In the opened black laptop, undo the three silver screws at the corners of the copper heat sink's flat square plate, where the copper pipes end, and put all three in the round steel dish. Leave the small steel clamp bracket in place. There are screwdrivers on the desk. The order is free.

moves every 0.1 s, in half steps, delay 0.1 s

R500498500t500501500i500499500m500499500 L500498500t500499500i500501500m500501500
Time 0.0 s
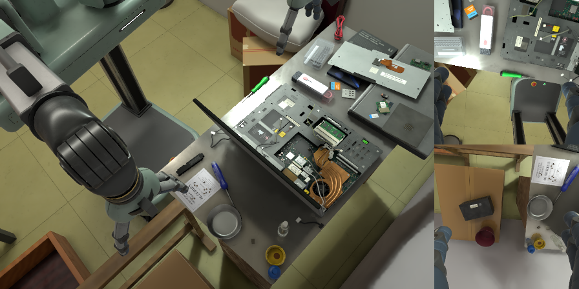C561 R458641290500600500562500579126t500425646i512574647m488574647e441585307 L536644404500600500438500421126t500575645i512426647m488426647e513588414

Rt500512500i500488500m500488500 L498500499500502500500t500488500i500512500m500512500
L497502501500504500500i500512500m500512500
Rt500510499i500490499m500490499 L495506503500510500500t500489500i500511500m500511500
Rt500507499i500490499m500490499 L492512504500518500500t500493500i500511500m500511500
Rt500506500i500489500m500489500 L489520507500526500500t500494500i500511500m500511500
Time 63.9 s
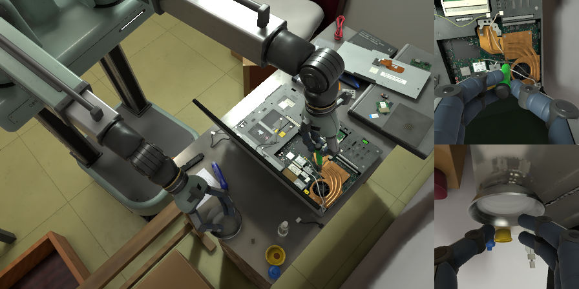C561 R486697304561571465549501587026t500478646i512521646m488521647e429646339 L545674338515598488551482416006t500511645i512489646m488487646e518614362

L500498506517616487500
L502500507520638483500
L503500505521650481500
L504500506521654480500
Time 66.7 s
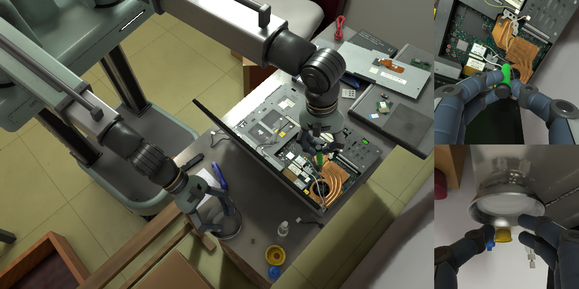C561 R486698304561571465549501587026t500478646i512521646m488521647e429646339 L545674338514598488590482460006t500511645i512489646m488487646e518614362

hold
hold
L503502499494462504500
L503504497489422509500
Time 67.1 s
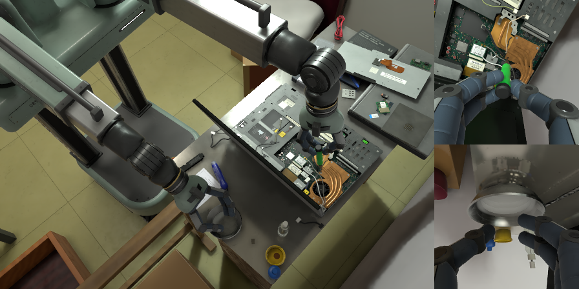C561 R486698304561571465549501587026t500478646i512521646m488521647e429646339 L546674338514598487591482463006t500511645i512489646m488487646e518614362

L505504497482384515500
L505504497479362519500
L507504498477350520500
L508504501477346520500
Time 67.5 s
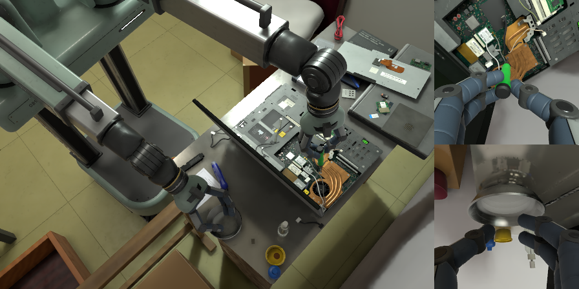C561 R486697304561571465549501587026t500478646i512521646m488521647e429646339 L546674337515598487594490532006t500511645i512489646m488487646e519614361

L508504502477344520500
L508504502477344520500
L505504504477342520500
L504504506476342522500
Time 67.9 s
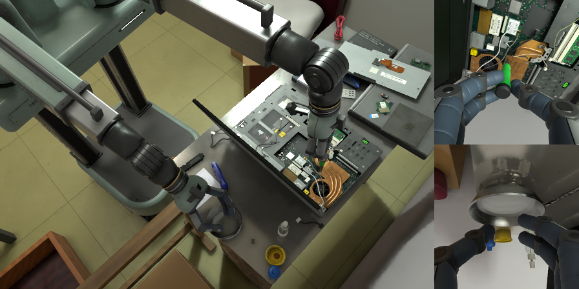C561 R486697304561571465549501587026t500478646i512521646m488521647e429646339 L547674338515598487535507593006t500511645i512489646m488487646e519614362

L504506508476344522500
L502506507476344522500
L500506506477344520500
L500506506477342520500
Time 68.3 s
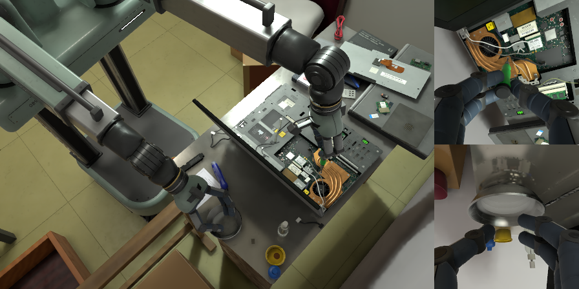C561 R486697304561571465549501587026t500478646i512521646m488521647e429646339 L548674339515598487450518585006t500511645i512489646m488487646e520614363

L498506506477342520500
L498506506477342520500
L497506503476344522500
L495506503476344522500
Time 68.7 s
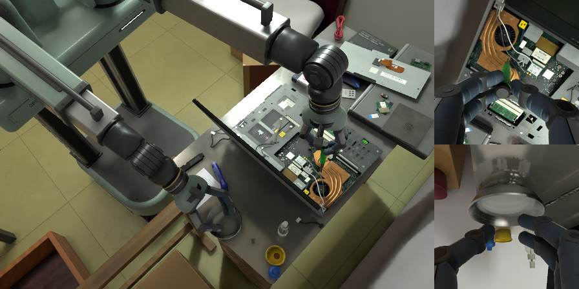C561 R486697304561571465549501587026t500478646i512521646m488521647e429646339 L547674340515598488402516512006t500511645i512489646m488487646e519614363

L494506500477344520500
L494506500477342520500
L494506498477342520500
L495506496477342520500
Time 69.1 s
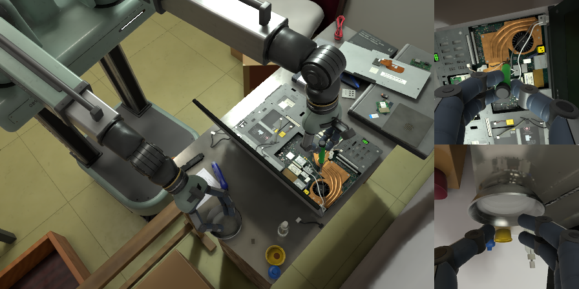C561 R486697304561571465549501587026t500478646i512521646m488521647e429646339 L546674340515598488428502430006t500511645i512489646m488487646e518614363

L496506494477344520500
L496504494477344520500
L498504493477344520500
L500504494477352520500
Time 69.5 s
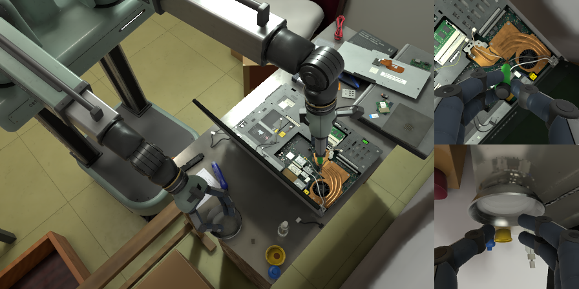C561 R486697304561571465549501587026t500478646i512521646m488521647e429646339 L545674339515598488508487401006t500511645i512489646m488487646e517614363

L502504494483392513500
L501504496491438508500
L501504498497476503500
hold
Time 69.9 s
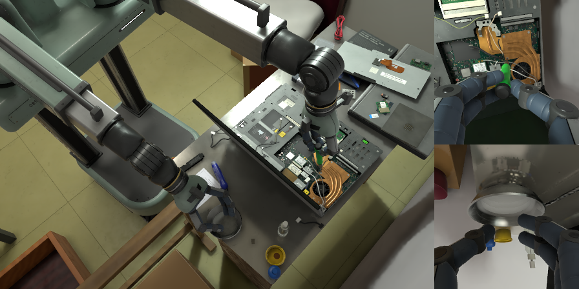C561 R486697304561571465549501587026t500478646i512521646m488521647e429646339 L545674338515598488553482417006t500511645i512489646m488487646e518614362

hold
hold
L501502503506536496500t500486494i500509497m500515493
L501498504511576491500
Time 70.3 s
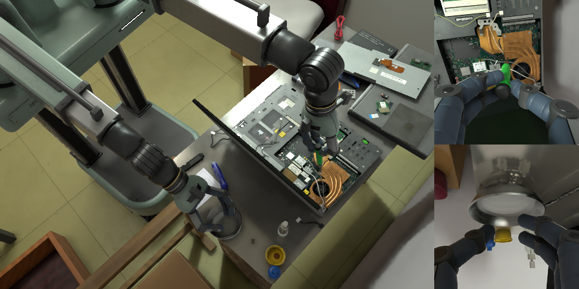C561 R486697304561571465549501587026t500478646i512521646m488521647e429646339 L545674338515598488550482416006t500511645i512489646m488487646e518614362

L500500506518616485500
L503500505520638483500
L503500505523648480500
L504500506523652480500
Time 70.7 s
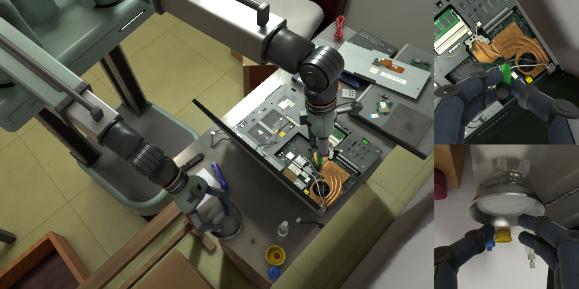C561 R486697304561571465549501587026t500478646i512521646m488521647e429646339 L545674339514598488481490402006t500511645i512489646m488487646e518614363

L505500504523654480500
L505498504523656480500
L506498502523656480500
L506498500523656480500
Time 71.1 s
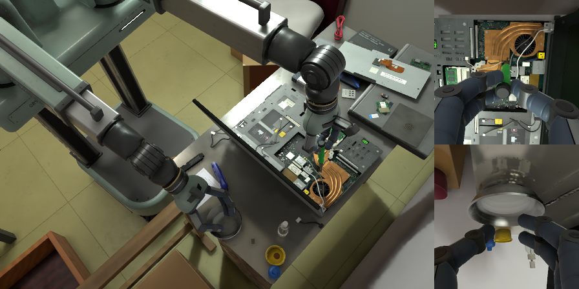C561 R486697304561571465549501587026t500478646i512521646m488521647e429646339 L546674340515598488413507452006t500511645i512489646m488487646e518614364

L507498498523654480500
L507498498523654480500
L505498497523656480500
L506498496523656480500
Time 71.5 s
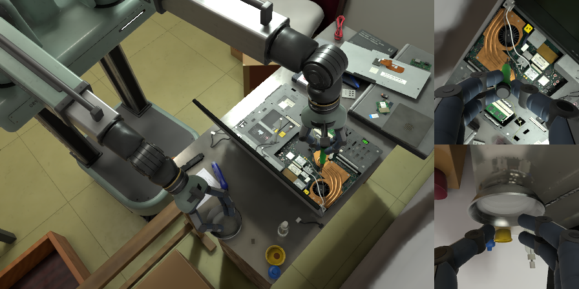C561 R486697304561571465549501587026t500478646i512521646m488521647e429646339 L547674339515598487409518538006t500511645i512489646m488487646e519613363

L504498495523656480500
L502498494523654480500
L498498493523654480500
L498498493523656480500i500511496m500514494
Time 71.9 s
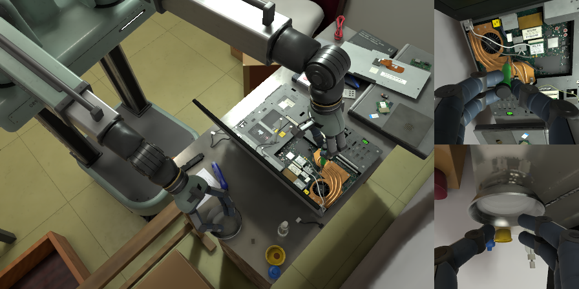C561 R486698304561571465549501587026t500478646i512521646m488521647e429646339 L548674339514598487474516595006t500511645i512489646m488487646e520613362

L496498494523656480500
L496500494523656480500
L495500496523654480500
L495500496523654480500
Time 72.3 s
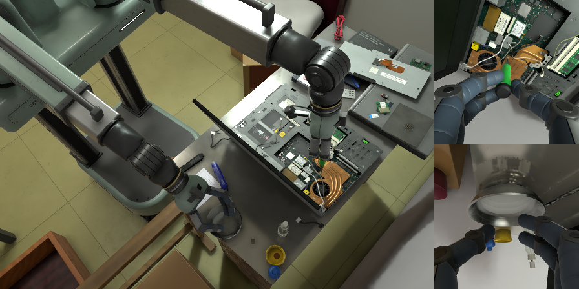C561 R486698304561571465549501587026t500478646i512521646m488521647e429646339 L547674338514598488558502581006t500511645i512489646m488487646e519613361

L494500498523656480500
L492500499523656480500
L493500502523656480500
L493500502521648481500
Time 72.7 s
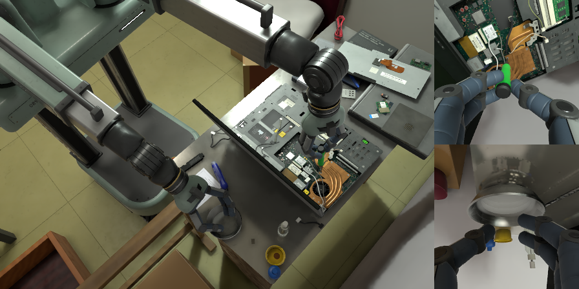C561 R486698304561571465549501587026t500478646i512521646m488521647e429646339 L546674338514598488599485495006t500511645i512489646m488487646e518613361

L497500503515606486500
L497500501509558492500
L499500502503522497500
hold
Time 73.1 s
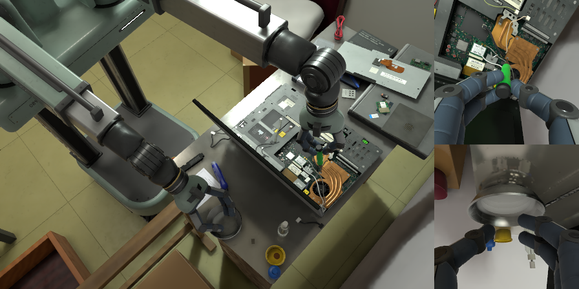C561 R486698304561571465549501587026t500478646i512521646m488521647e429646339 L546674338515598488590482460006t500511645i512489646m488487646e518613362

hold
hold
L501502498494462504500
L503504497489424509500
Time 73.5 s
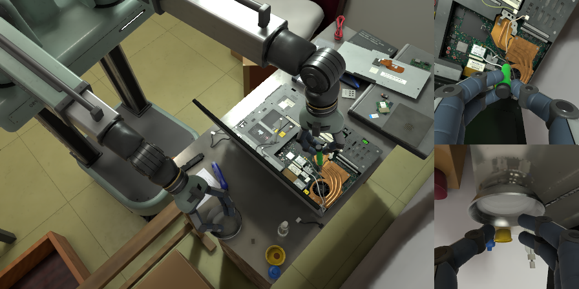C561 R486698304561571465549501587026t500478646i512521646m488521647e429646339 L546674338515598488591482463006t500511645i512489646m488487646e518614362

L506504496482384515500
L507504498479362519500
L507504498477350520500
L506504500477346520500
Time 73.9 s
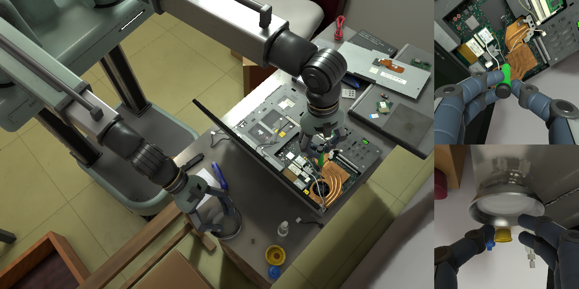C561 R486697304561571465549501587026t500478646i512521646m488521647e429646339 L546674337515598488594490532006t500512645i512489646m488487646e519614361

L506504502477344520500
L508504502477344520500
L507504504477342520500
L507504504477342520500
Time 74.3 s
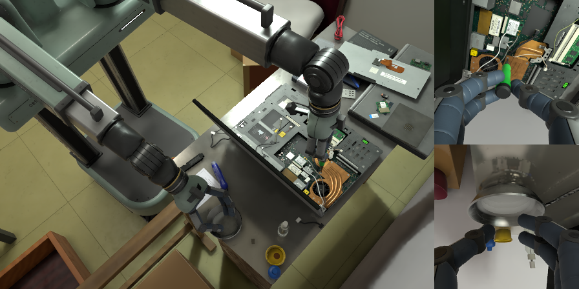C561 R486697304561571465549501587026t500478646i512521646m488521647e429646339 L547674338515598488535506593006t500512645i512489646m488487646e519613361

L504506506477342520500
L502506507477344520500
L500506506477344520500
L499506508475344519500
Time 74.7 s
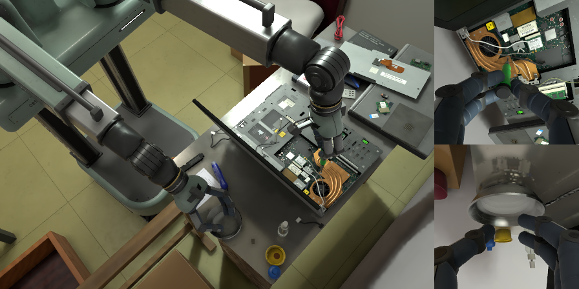C561 R486697304561571465549501587026t500478646i512521646m488521647e429646339 L548674339515598488450518585006t500512645i512489646m488487646e520614362

L498506506475342519500
L498506506477342520500
L497506503476342522500
L495506503476344522500
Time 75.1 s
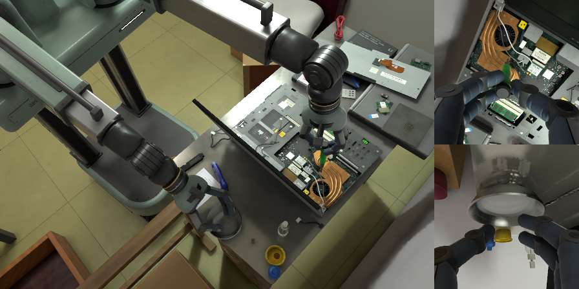C561 R486697304561571465549501587026t500478646i512521646m488521647e429646339 L547674340515598488402516512006t500512645i512489646m488487646e519614363

L493506502477344520500
L494506500477344520500
L494506498477342520500
L495506496477342520500
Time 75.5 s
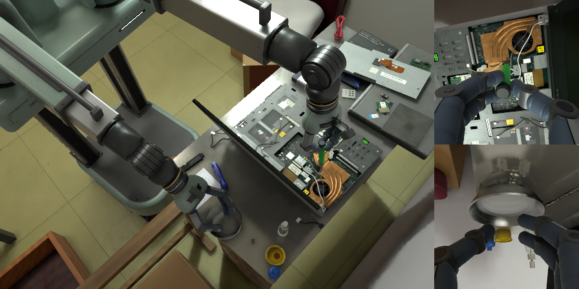C561 R486697304561571465549501587026t500478646i512521646m488521647e429646339 L546674340515598488428502431006t500512645i512489646m488487646e518614363

L495506496477342520500
L497504495477344520500
L498504493477344520500
L500504494477352520500
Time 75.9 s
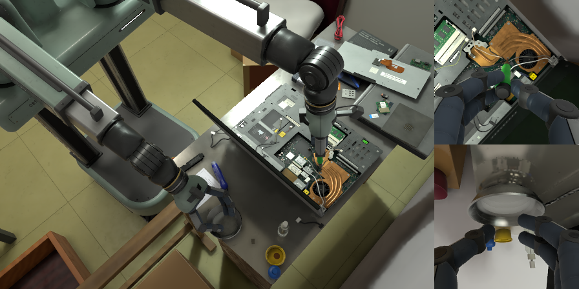C561 R486697304561571465549501587026t500478646i512521646m488521647e429646339 L545674339515598488508486401006t500512645i512489646m488487646e517614363

L500504494483392513500
L501504496491438508500
hold
Lt500485493m500513495
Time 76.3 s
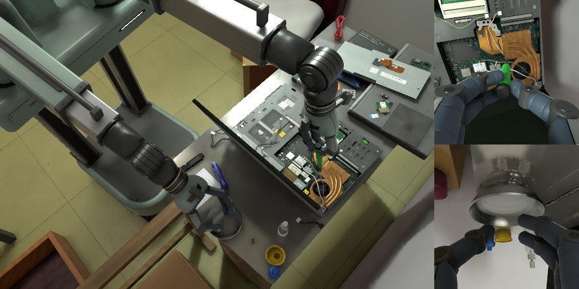C561 R486697304561571465549501587026t500478646i512521646m488521647e429646339 L545674338515598488553481417006t500512645i512489646m488487646e517614362

hold
hold
L499502502506536496500
L501500504511576491500
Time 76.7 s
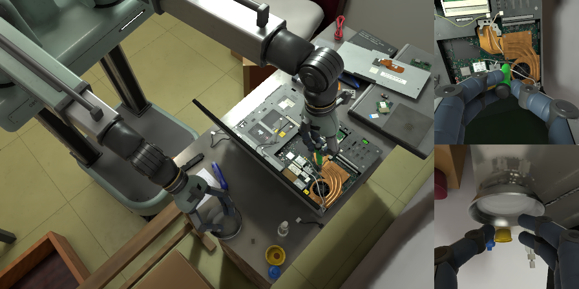C561 R486697304561571465549501587026t500478646i512521646m488521647e429646339 L545674338515598488550482416006t500511645i512489646m488487646e517614362

L501498504517616487500
L503498505520638483500
L503500505523650482500
L504500506523654480500
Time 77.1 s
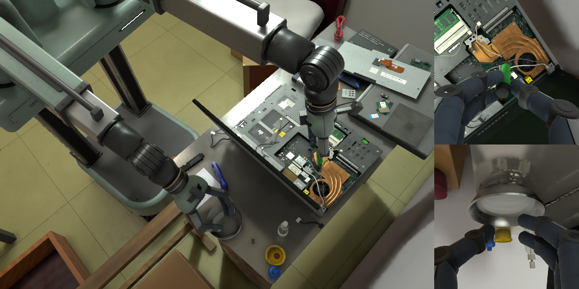C561 R486698304561571465549501587026t500478646i512521646m488521647e429646339 L545674339514598488481490402006t500511645i512489646m488487646e518614363

L504500506523654480500
L507498504523654480500
L508498502523654480500
L506498500523656480500
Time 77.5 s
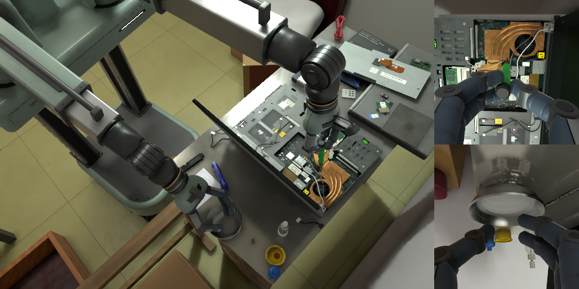C561 R486697304561571465549501587026t500478646i512521646m488521647e429646339 L546674340515598488413507452006t500511645i512489646m488487646e518614363

L507498498523656480500
L505498497523656480500
L505498497523656480500
L504498495523656480500
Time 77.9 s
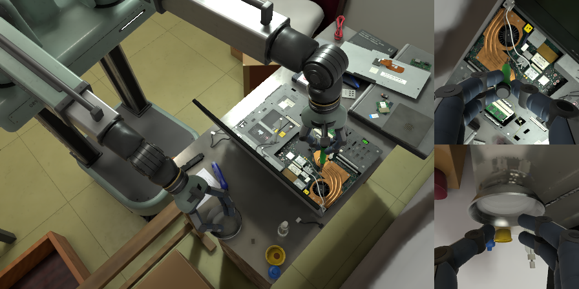C561 R486698304561571465549501587026t500478646i512521646m488521647e429646339 L547674339515598488409518538006t500511645i512489646m488487646e519613363

L502498494523654480500
L502498494523654480500
L500498494523654480500
L498498493523656480500
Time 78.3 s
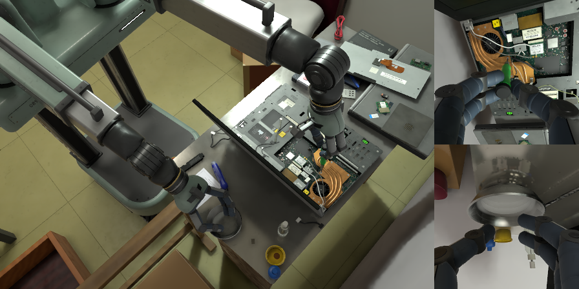C561 R486698304561571465549501587026t500478646i512521646m488521647e429646339 L548674339515598488474516595006t500511645i512489646m488487646e520613362

L496498494523656480500
L496500494523656480500
L495500496523654480500
L494500498523654480500
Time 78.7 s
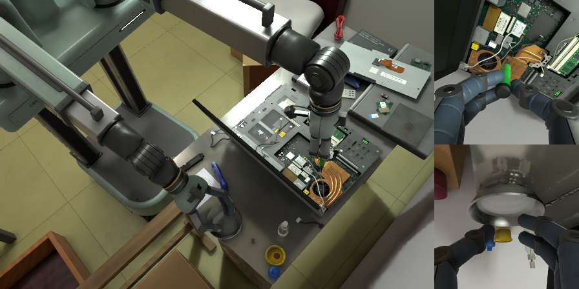C561 R486698304561571465549501587026t500478646i512521646m488521647e429646339 L547674338514598488559502581006t500511645i512489646m488487646e519613362

L494500500523656480500i500512495
L494500500523656480500
L494500500523656480500
L493500502521646480500
